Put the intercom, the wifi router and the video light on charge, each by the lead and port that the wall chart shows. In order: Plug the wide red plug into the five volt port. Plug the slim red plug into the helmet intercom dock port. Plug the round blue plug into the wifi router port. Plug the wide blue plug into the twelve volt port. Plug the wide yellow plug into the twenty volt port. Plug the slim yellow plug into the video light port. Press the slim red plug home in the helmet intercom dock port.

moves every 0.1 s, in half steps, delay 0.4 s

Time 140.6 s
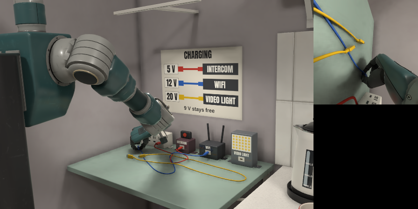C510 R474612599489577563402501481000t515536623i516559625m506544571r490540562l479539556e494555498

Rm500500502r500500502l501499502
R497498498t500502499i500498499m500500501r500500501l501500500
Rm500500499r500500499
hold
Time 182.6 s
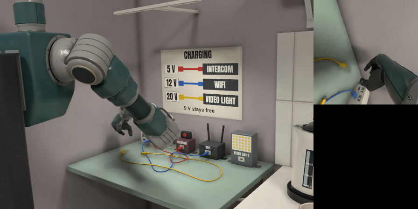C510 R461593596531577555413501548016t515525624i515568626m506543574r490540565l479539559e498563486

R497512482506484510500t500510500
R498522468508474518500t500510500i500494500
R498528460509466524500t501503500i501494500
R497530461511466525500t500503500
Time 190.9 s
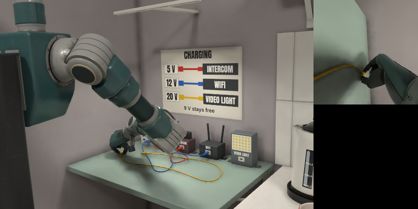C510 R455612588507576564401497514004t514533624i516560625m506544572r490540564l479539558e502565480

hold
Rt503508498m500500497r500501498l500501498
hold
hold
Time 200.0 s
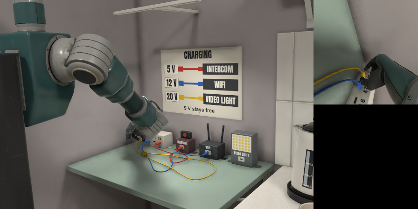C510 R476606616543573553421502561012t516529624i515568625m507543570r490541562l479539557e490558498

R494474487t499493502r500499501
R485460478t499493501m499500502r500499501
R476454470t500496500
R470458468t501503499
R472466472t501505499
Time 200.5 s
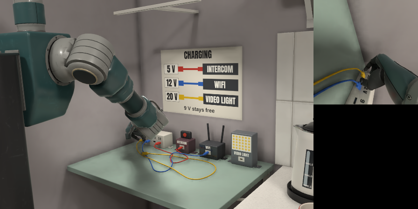C510 R476605616543573553421502561013t515527625i515567625m507543573r490541565l479539559e490558498

R480478479
hold
hold
Rt500501500
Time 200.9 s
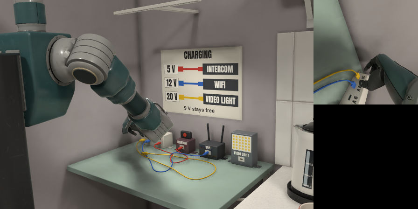C510 R473597611543573553421502561018t514522625i515567625m506543574r490540566l479539559e493560494

R497498498
hold
Rt500496501i499506501
Rt500485502i499518502
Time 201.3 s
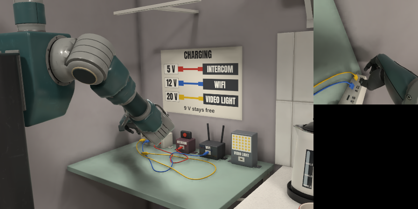C510 R470595609543573553421502561015t515526625i515567625m506543574r490540566l479539559e494561492

Rt500472500i500530500
Rt500468497i500529497
Rt500477496i501519496
Rt500488498
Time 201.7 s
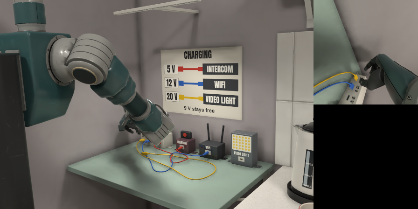C510 R470595608543573553421502561019t515524625i515571626m506543575r490540566l479539559e494561492

hold
hold
hold
R498496483493486496500t500507501i500491502
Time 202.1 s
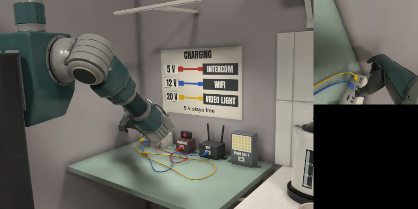C510 R470595608543573553421502561069t515490623i515604624m506543575r490540566l479539559e494561492

R500494465484472491500t500512501i500485502
R505492447479458485500t500514500i499484496
R507498441474450485500t500512495i500488491
R516504442475440488500t500512489i500489484
R521512448477434491500t501512484i501489487
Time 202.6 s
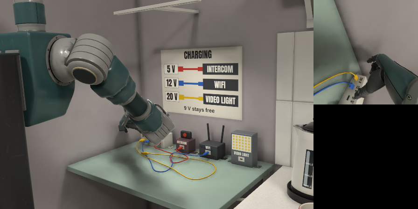C510 R470595608542574553419504559068t515490623i516603624m506543575r490540566l479539559e495560492

R528518452478432494500t501510487i501489492
R529518454480432498500t501511493i502490498
R531518455485432505500t501510498i501495500
R530518457488434512500t501508499i501495500
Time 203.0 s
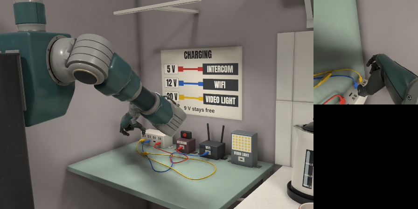C510 R472595597532579553406519528039t515508619i515582615m506543575r490540566l479539559e505553491

R528516461492440514500t500498499i500498499m500500499
R525516466494448515500t500502498i501493497m501500497r500500498l500500498
R519514472495456513500t500499500i500498500m501500500r500500501l500500501
R514516476496464511500t500503501r500500501l500500501
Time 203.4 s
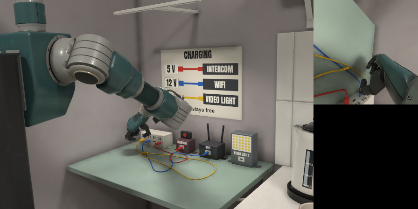C510 R477599588508585552405522480019t517522607i517570608m506543575r490540566l479539559e508549492

R506520485499474506500t500501501i500500501l500500501
R500526496498486503500t500507498i501494498m500501498r500500498l500500498
R497520498t500501500i500500501m499500500r499500500l500500499
Rt500500501i499503501r500500501l500500501
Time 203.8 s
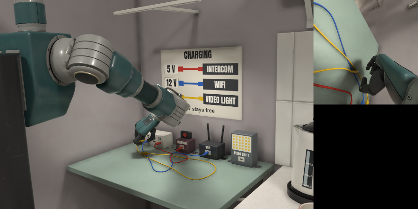C510 R482602581481587546417511445014t517525605i518564606m507543573r490540565l479539559e506547495

R498500496r500500501l500500501
hold
hold
R496516507501498498500
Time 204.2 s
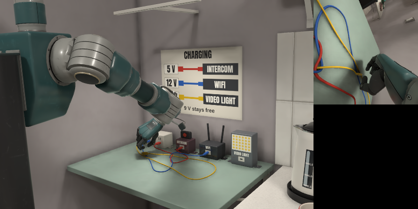C510 R482607579472587542424507435009t517529605i518562606m506544573r490540565l479539559e502546500

R497532512
R496536511
R498528503
hold
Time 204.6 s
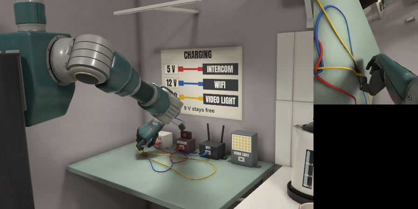C510 R482607579473587542424507436012t517528607i517566608m506543574r490540566l478539560e502546500

R499504495
hold
hold
hold
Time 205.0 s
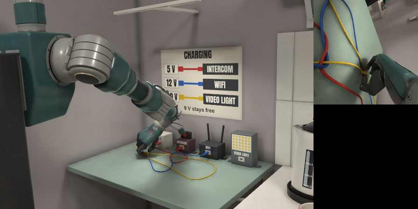C510 R482613582473587542425508435012t517528607i517566608m506543574r490540566l478539560e495544505

hold
hold
R496496495
hold
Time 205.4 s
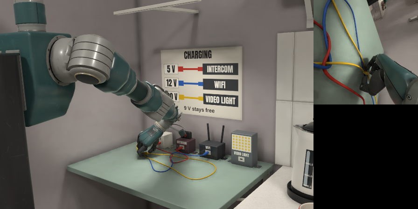C510 R483614581473587542425508435012t517528607i517566608m506543574r490540566l478539560e495544505

R496496495
hold
hold
hold
Rt501505499i501495500
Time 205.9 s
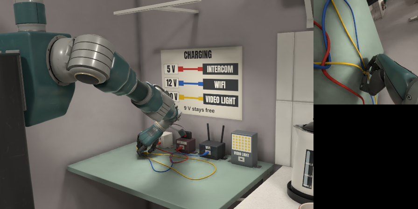C510 R483614581473587542425508435012t517528607i517566608m506543574r490540566l478539560e495545505

hold
Rt500504500i500495500
Rt500502500i500495500
Ri501495500
Rt500502500i501495500
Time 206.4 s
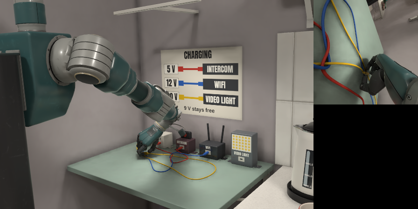C510 R483614581473587542425508435008t518530606i518564608m506543574r490540566l478539560e495545505

Rt500503500i501495500
Rt500503500i500495500
Rt500501500i500497500
Rt500500499i500498498
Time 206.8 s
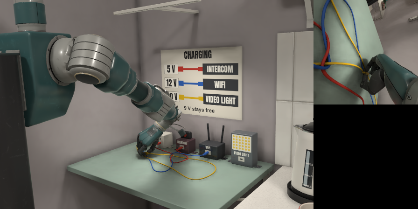C510 R483614581473587542425508435002t518533606i519558608m506543574r490540566l478539560e495545505

Rt501503497i501496496m500500498r500500497l501500498
Rt501505497i501495496m501500497
Rm501500497r500500497l501500497
Rt500506498i501494497m500500497r500500497
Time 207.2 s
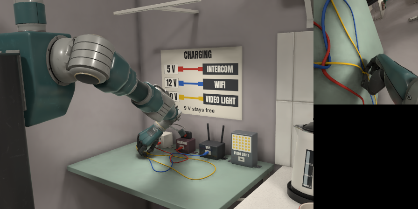C510 R483614581473587542425508435000t518535607i519555609m506543574r490540566l478539560e495545505

Rm500500497r500500497l501500498
Rm500500497r500500497l500500498
Ri501494497m500500497r500500497l500500498
hold
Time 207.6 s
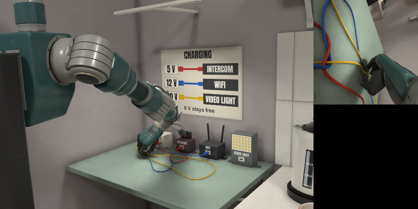C510 R483614581473587542425508435000t518536605i519554607m507543571r490540563l479539557e495545505

R498496496m500500497r500501498l500501498
R499480495498512503500
R499458490496526507500
R503442483493544512500m500501498r499501499l500501499
R506434478494558515500
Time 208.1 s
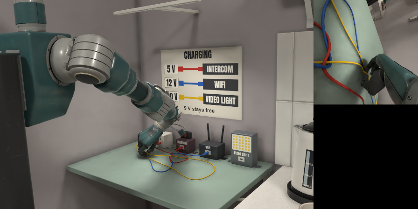C510 R483614581473587542425508435000t518536606i519554608m507543566r490540559l479539554e495545505

R513438473494566518500e571528403
R521444468497568517500m500501500r500501499l500501499
R532454465500570516500
R539462461503570515500
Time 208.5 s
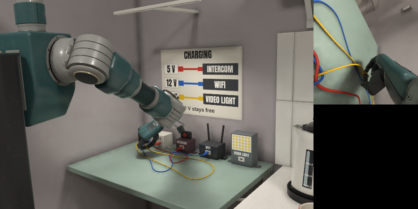C510 R483606579477587544412502452000t518536606i519554608m507544563r490541557l478541552e504549496

R544466456507568520500
R547468456511564525500
R549468457512562530500
R549470457514560536500e517500392
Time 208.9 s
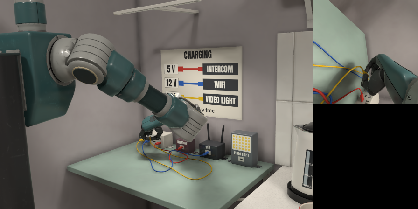C510 R489595573492586551400491499000t518536606i519554608m507545563r490542556l478542551e517554475

R550472455517558538500e510498392
R553478452520554537500e502496397
R550486455515548525500e503488416
R543496463509540512500e510474436
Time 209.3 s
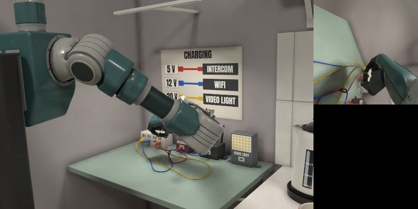C510 R499588565501581559413472540000t518536606i519554608m507545563r490542556l478542551e524556451

R535500467504534505500e514468453
R534502466505532503500e497490454
R536500463507534504500e456542444
R539500458509536505500e417584440
